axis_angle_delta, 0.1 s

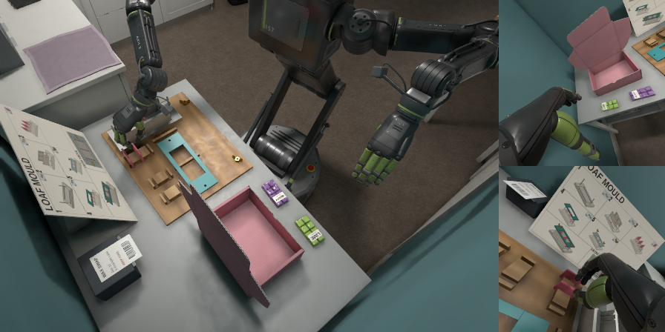R 613 -184 95, 11 -3 -99, 97 -21 11, 14, tips 15 32 124, 24 61 126, 6 62 126, -10 40 66, -22 39 59. L 346 442 288, 0 0 -100, -100 0 0, 96, tips 15 12 123, 21 -106 124, 4 -106 125, -13 -107 122, -28 -104 102. Base. Camera 874 468 942, -43 -31 -85, -63 78 3

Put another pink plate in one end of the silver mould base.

right position: 0.4 0.3 -0.4; rotation: 0.40 -0.92 0.01 1.0; gripper: 1.4; thumb: -0.1 0.0 0.0; index: 0.0 0.0 0.0; middle: 0.0 0.0 0.0; ring: 0.0 0.1 -0.1; little: 0.0 0.0 0.0
left position: 0.0 -0.1 0.1; rotation: 0.34 -0.94 -0.02 0.1
base: 0.0 0.0 0.0
